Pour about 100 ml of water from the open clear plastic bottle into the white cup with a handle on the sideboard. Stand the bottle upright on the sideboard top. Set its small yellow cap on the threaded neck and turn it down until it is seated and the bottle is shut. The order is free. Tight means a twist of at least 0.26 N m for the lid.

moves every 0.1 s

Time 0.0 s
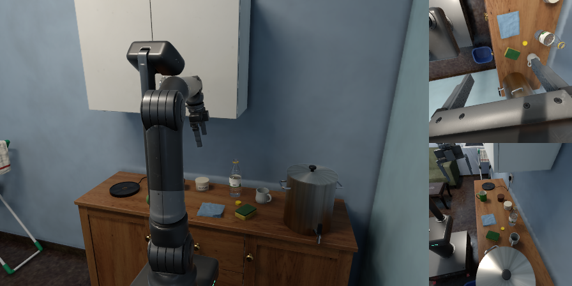C518 R487589534516598512511486598110e469535427

hold
R502502502501503500500
R504507505502506500492
R508515510504513501500
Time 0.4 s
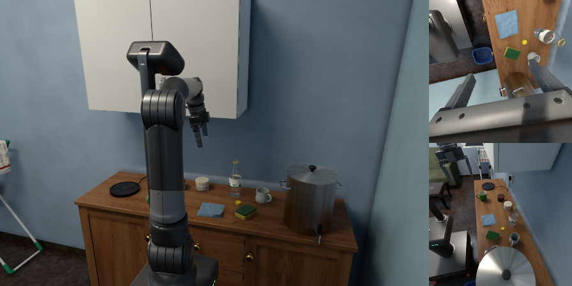C518 R488591535516598513517485597102e469535427

R512524515506521501491
R517532521509529501500
R520538526511535501496
R522542528513535502500
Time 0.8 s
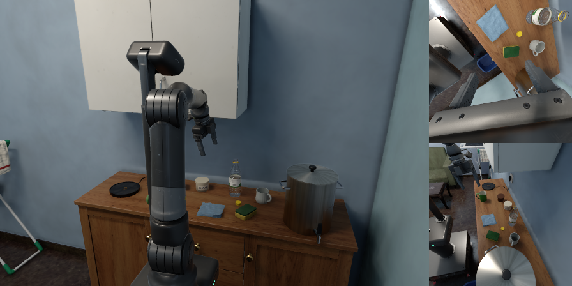C518 R495605544521596517556474579089e470536434

R521543530515532503500
R521542530518528504500
R520543532520524505500
R520542532521521506500
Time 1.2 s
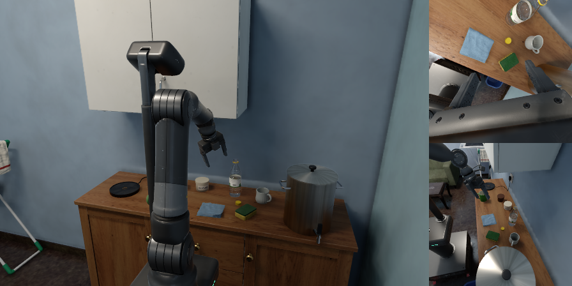C518 R503622557524592532582463544089e472537443

R520542532523519507500
R521541532525519509500
R521540532526520512500
R522540533527520515500
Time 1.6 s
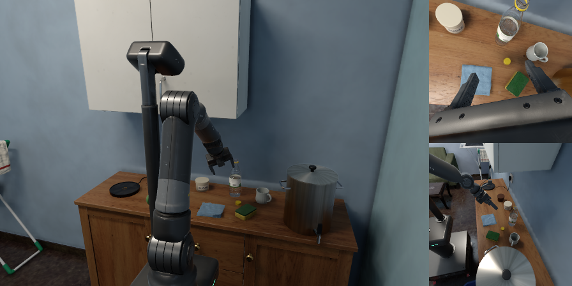C518 R511639571523580555595468506089e476539454

R522539532528520516500
R522536529527519515500
R519531525524516513500e515517537
R516523519518513510500
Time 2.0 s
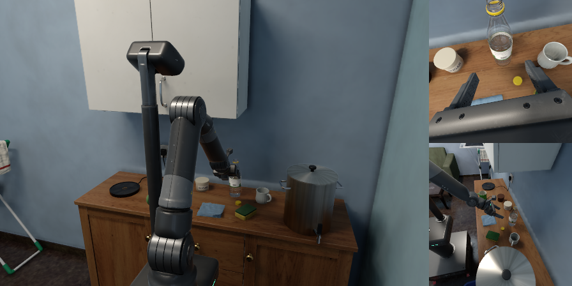C518 R519654582524563574596493475089e480546470

R511515512512509507500
R505508507507504504500
hold
R501500501501500500500
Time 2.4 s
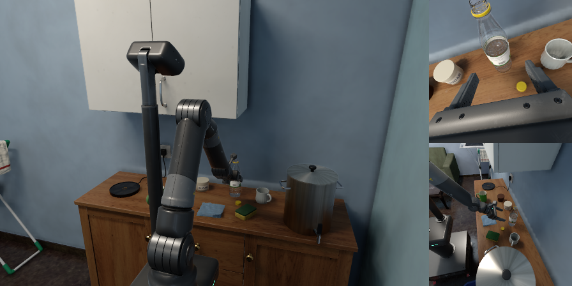C518 R521657585525558578595500469089e484549475

R499499500
R500500500500500500497
R501502503
R502505508
R504511516500500500496
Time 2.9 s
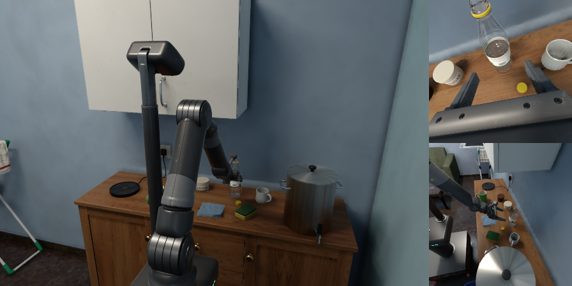C518 R522658586525558578595500469086e484550477

R507518525
R509523531
R510524533500500500497
R510522530
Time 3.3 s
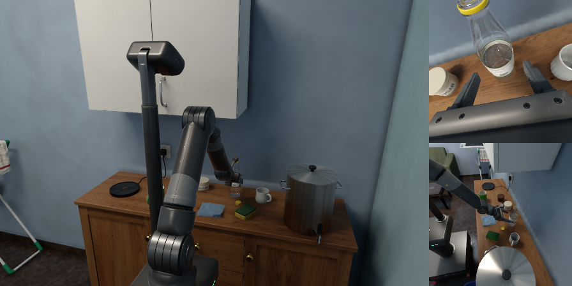C518 R525667598525558578595500469082e488558488

R510520527500500500497
R507514520
R504509513500500499497
R502504506
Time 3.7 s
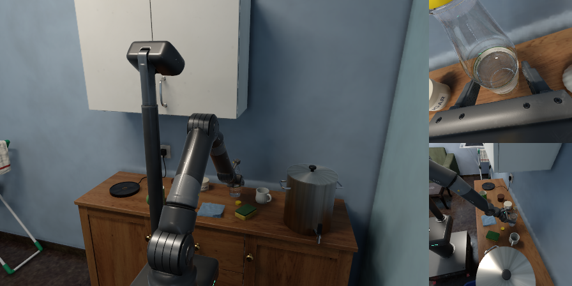C518 R528673607526558578595500469076e490565496

R501502502501500500497
hold
R500499500500500500497
hold
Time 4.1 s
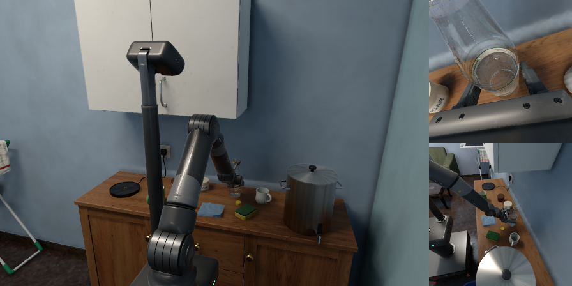C518 R528674607526557578595500469070e491566497

R500499500500500500497
hold
R500500500500500500497
hold
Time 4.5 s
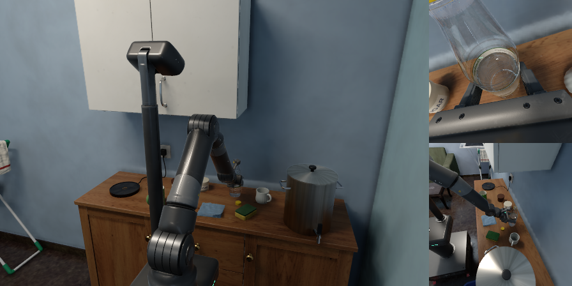C518 R528673607526557578595500469064e491566497

R500500500500500500497
hold
R500500500500500500497
hold
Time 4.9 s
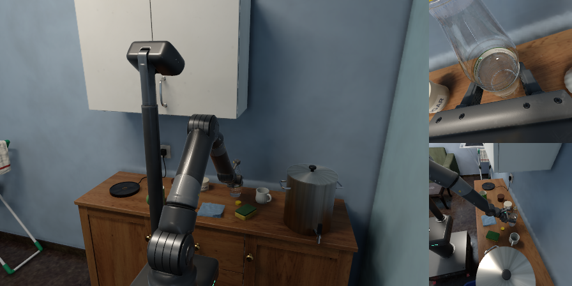C518 R528673607526557578595500469060e491566497

hold
R500500500500500500497
hold
hold
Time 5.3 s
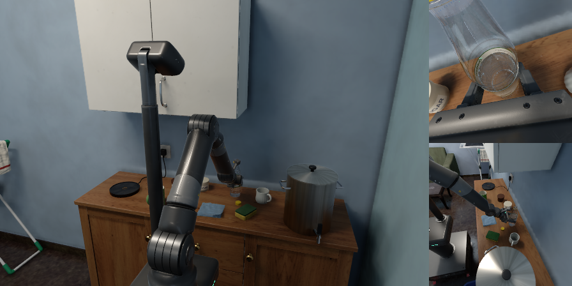C518 R528673607526557578595500469058e491566497

R499497496
R498493493
R496486488
R494483485
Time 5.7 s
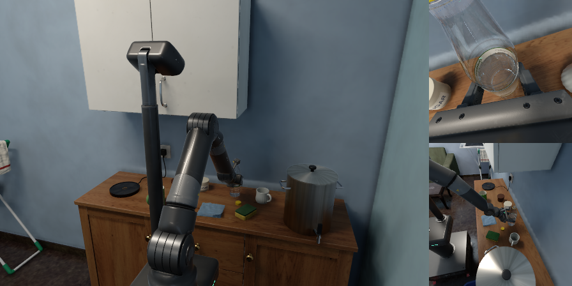C518 R527671605526557578595500469058e490564494

R495483485
R496489489
R498494495
hold
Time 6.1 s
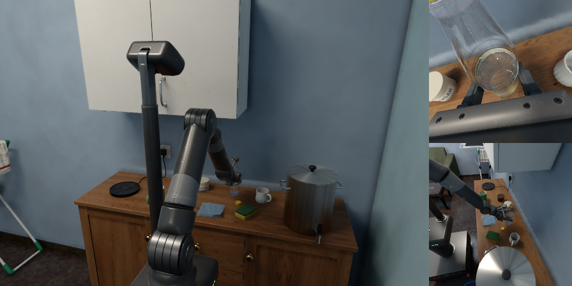C518 R525667600526557578595500469058e488559490

hold
hold
R500499499499501502500
R501500497498503504500
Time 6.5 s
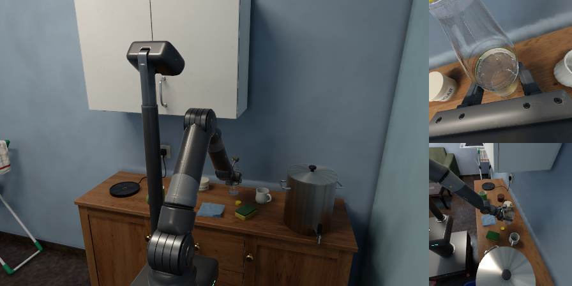C518 R525667600525558577595501468058e489559490

R501500495497505508500
R500502494495506512500
R501503492493508515500
R501504490492509517500
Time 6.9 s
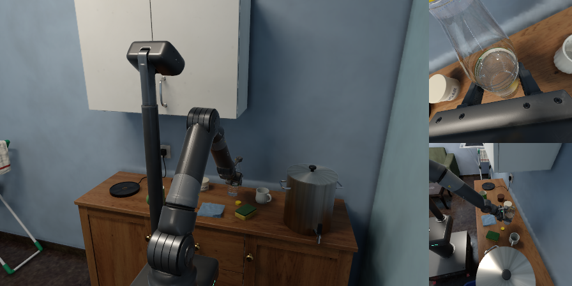C518 R526668598522567571591512460058e492558487

R500503489492510519500
R501504488491510520500
R500504488491509520500
R501505487491508520500
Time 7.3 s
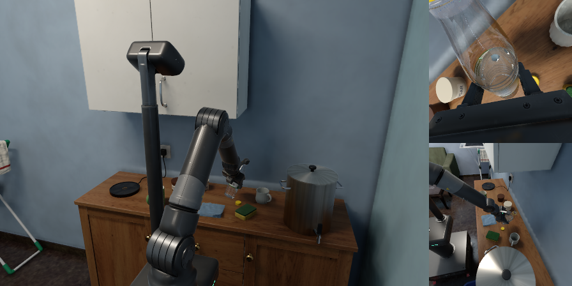C518 R526670593511580558578529445058e500558484

R500505486492508520500
R500505485492508520500
R500505484491506520500
R501505484491505521500
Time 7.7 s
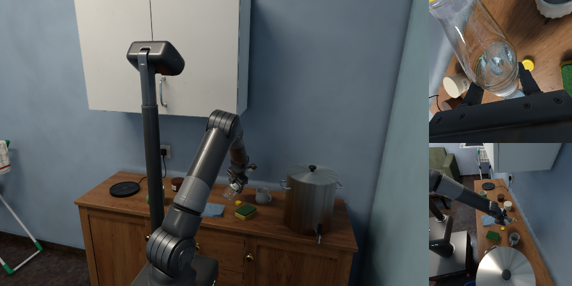C518 R526672587493588547561541433058e510561481

R501505483491504521500
R500504483491504521500
R500504485491503519500
R500503488493502515500
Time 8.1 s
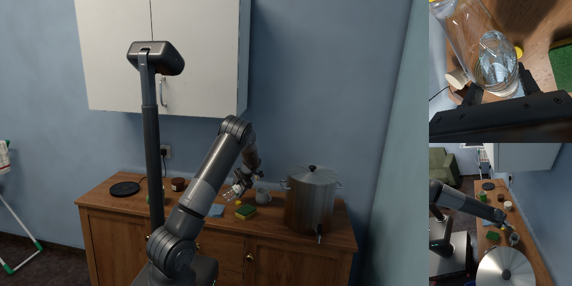C518 R526674580470588536544547424058e520565479

R500502492495502511500
R500501494497501507500
hold
R501499499500500501500
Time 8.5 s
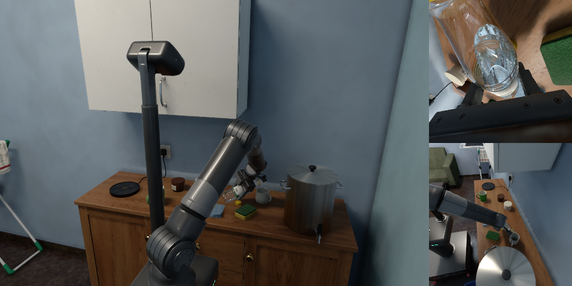C518 R527675578461586532538547420058e523568479

R500499500
hold
hold
R500500500499500502500
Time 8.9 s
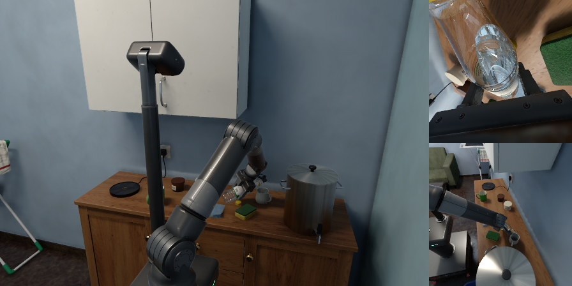C518 R527675578460586532538547421058e524568479

R499501499499500503500
R498502499499500505500
R497502499499500507500
R498502500498500507500
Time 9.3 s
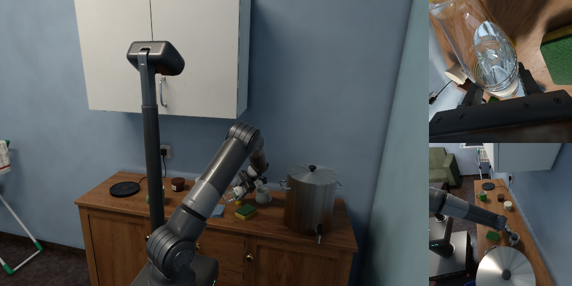C518 R526676577455584531535548420058e526571480

R498500500498500507500
R498498499499500506500
R499496499499500506500
R499494500499500505500
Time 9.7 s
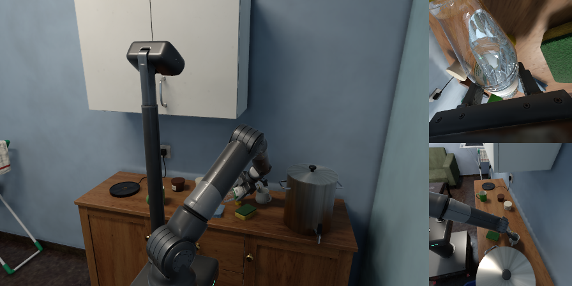C518 R525676577448580529531549419058e529573480

R499495500499500504500
R499496499499500503500
R500496500499500503500
R500496500499500503500
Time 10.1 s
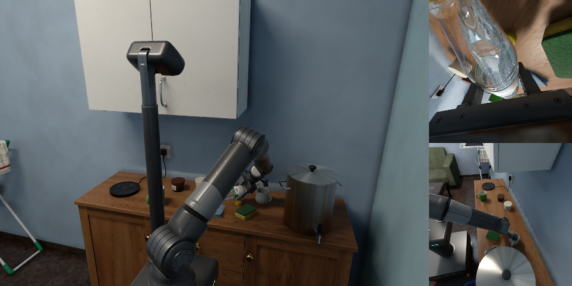C518 R525674577444578528528549418058e530574480

R499496500500500503500
R499496499500500503500
R500496499499500504500
R500496500499500504500
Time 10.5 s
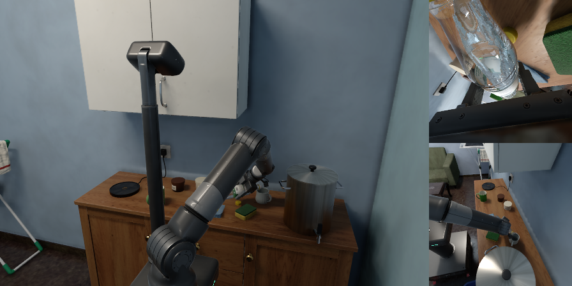C518 R525673577440576527526550417058e531576480

R500496500499500503500
R500496500500500502500
R500497500500500502500
hold
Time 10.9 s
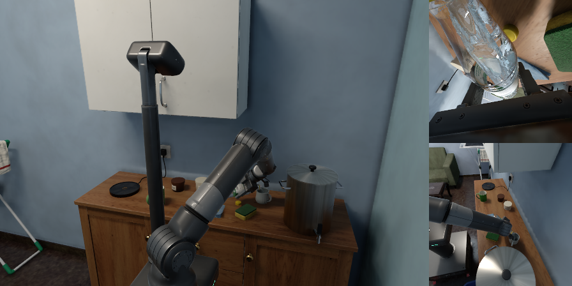C518 R525672577438573526524550417058e532577480

hold
hold
hold
hold
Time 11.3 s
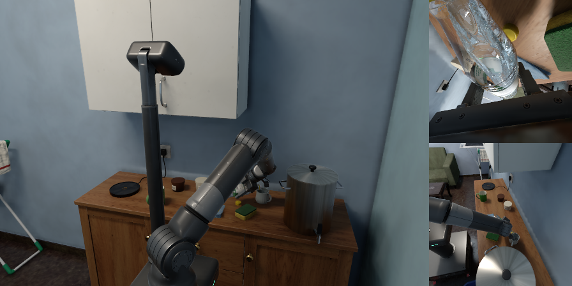C518 R524672577437573526524550417058e532577480

hold
hold
hold
hold
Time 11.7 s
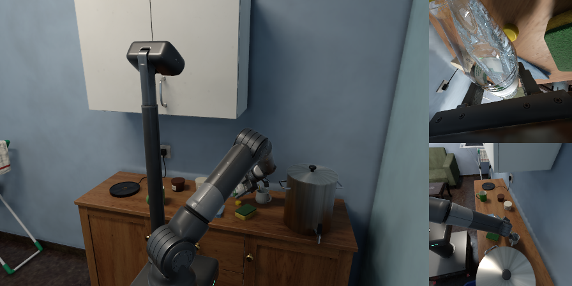C518 R524672577437573526524550417058e532577480

hold
hold
hold
hold
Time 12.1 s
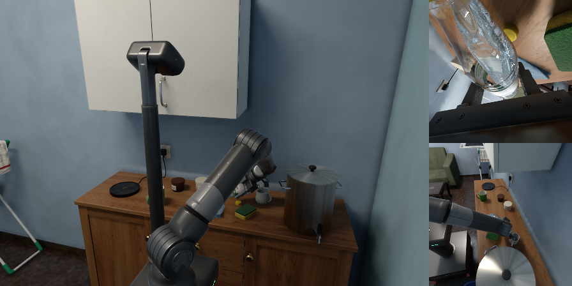C518 R524672577437573526524550417058e532577480

hold
hold
hold
hold
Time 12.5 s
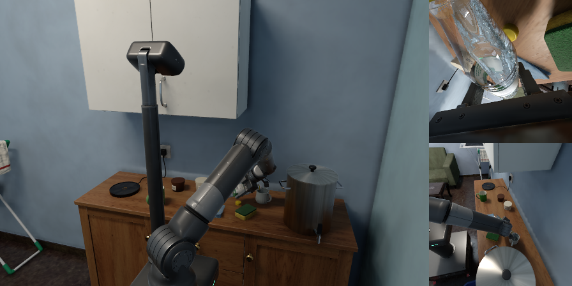C518 R524672577437573526524550417058e532577480

hold
hold
hold
hold
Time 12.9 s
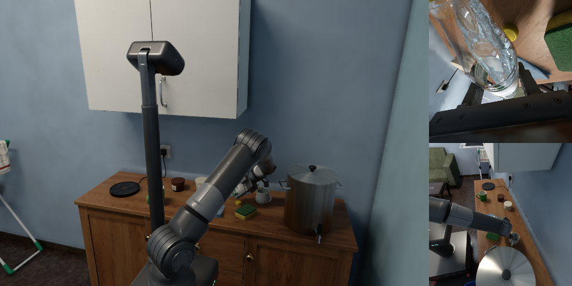C518 R524672577437573526524550417058e532577480

hold
hold
hold
hold
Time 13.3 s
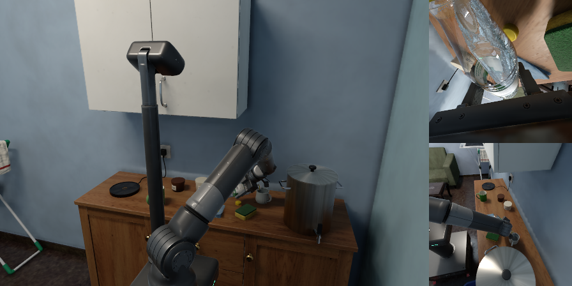C518 R524672577437573526524550417058e532577480

hold
hold
hold
hold
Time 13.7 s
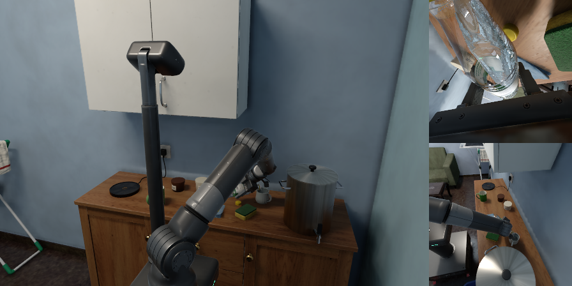C518 R524672577437573526524550417058e532577480

R500498500
R500498500500500501500
R500497500499500502500
R501497499499500502500
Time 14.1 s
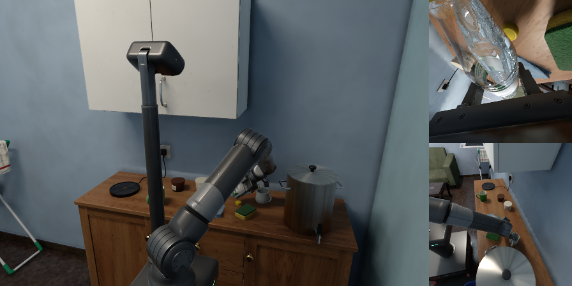C518 R524671577436573526523550417058e533577481

R500497500500500502500
R500497500500500502500
hold
hold
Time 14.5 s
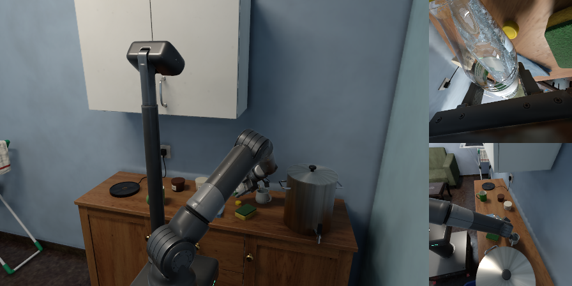C518 R524671577434571525522550416058e533578481

hold
hold
hold
hold
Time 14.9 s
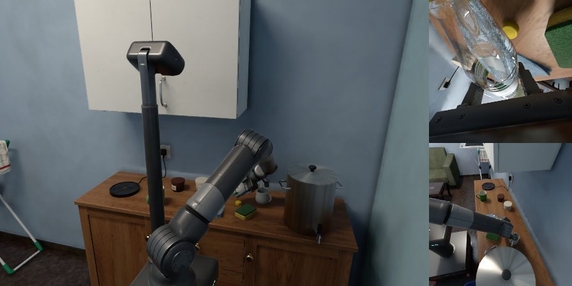C518 R524671577434571525522550416058e533578481

hold
hold
hold
hold
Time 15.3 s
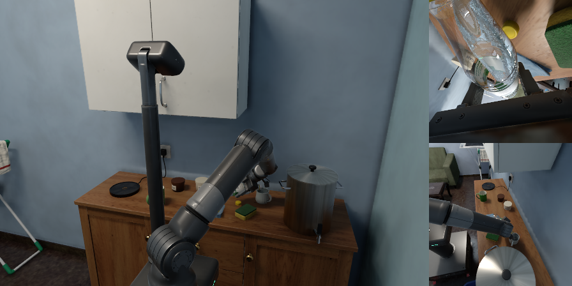C518 R524671577434571525522550416058e533578481

hold
hold
hold
hold
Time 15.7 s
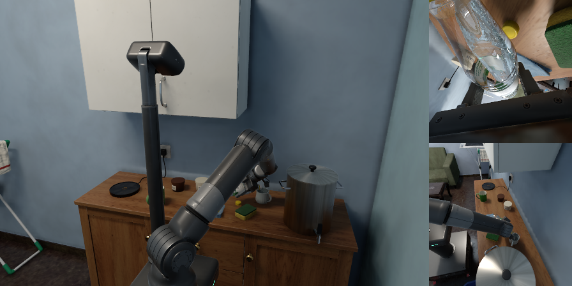C518 R524671577434571525522550416058e533578481

hold
R501502500501500497500
R501505500501500494500
R501506500502500491500
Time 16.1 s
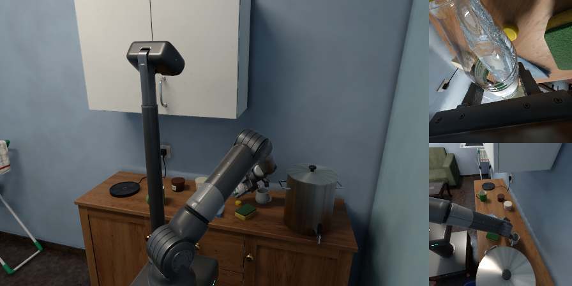C518 R525672577437573526524550417058e532577481

R503506500503500488500
R506504498504499484500
R508500494505498480500
R511492489507496478500
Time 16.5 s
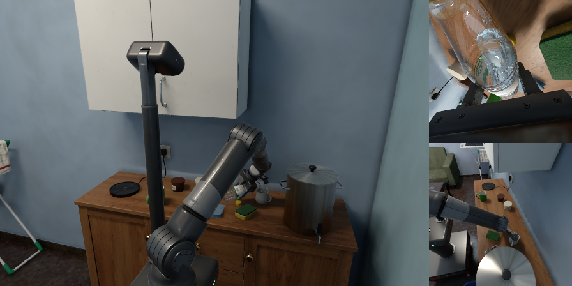C518 R527674576454584530536548420058e526570479

R515485482507494478500
R520480476507493479500
R522479472508493479500
R523480470508495478500
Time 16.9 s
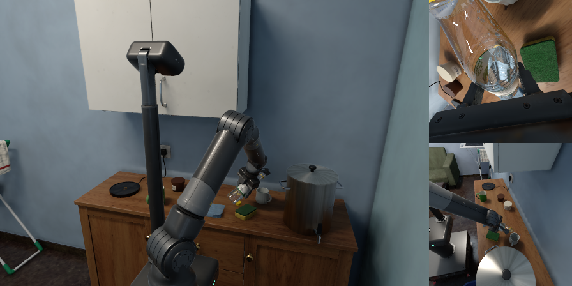C518 R534667568478590537557543430058e517557468

R523484470508497477500
R524488470508499477500
R524491469509500477500
R523494471509501477500
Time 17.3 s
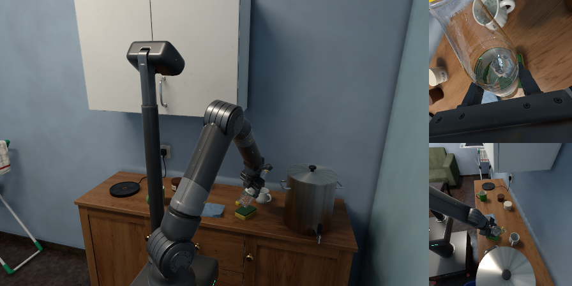C518 R544662556506587549571530436058e507547456

R523498472508501477500
R523504474508502477500
R522509475508502477500
R520513477507502478500
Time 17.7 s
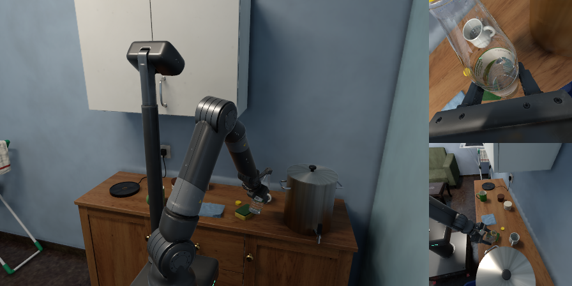C518 R554663545534574558577514437058e502544452

R517515480506501480500
R513515484505501485500
R509515489504501489500
R505514494502501494500
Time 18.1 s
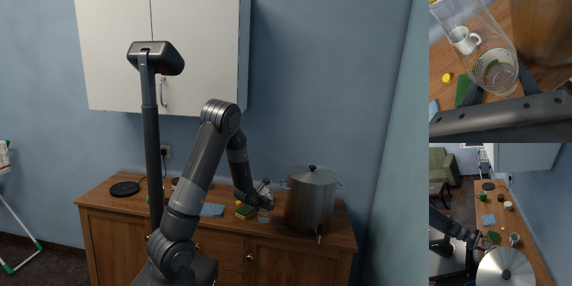C518 R560670538550559563578501437058e507547457

R502512498
R500508499
R500506500
hold
